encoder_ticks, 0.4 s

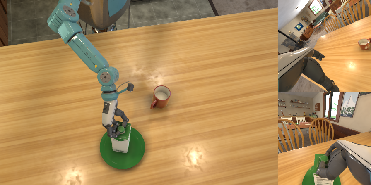R joints -37 125 15 66 77 -40 123, 601 -668 193, 62 -2 -78, -1 -100 1, 12, tips 19 28 106, 18 65 107, 6 44 63. L joints 122 -10 -57 66 62 -115 66, 465 -76 397, 0 0 -100, -100 0 0, 96, tips 15 12 123, 21 -106 124, 4 -106 125. Torso joints 305. Camera 819 -988 1246, -21 42 -88, 84 53 5
1627,3472,2217,2798,2924,1597,3450,12,19,28,106,18,65,107,6,44,63,3435,1933,1396,2800,2758,737,2803,96,15,12,123,21,-106,124,4,-106,125,305

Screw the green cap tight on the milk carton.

1547,3553,2229,2747,2953,1473,3609,0,20,48,97,21,44,96,6,44,63,3436,1930,1395,2793,2757,740,2800,96,15,12,123,21,-106,124,4,-106,125,305
